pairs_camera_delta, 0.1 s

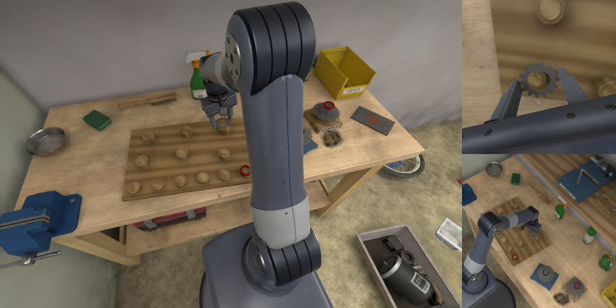R -33 -119 766, 6 53 85, -86 46 -22, 57. Camera 668, 0 -57 -82

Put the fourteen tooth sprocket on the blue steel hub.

position x=+51 y=+1 z=-10 rotation rx=-0.5 ry=-0.1 rz=+0.7 grip=-9
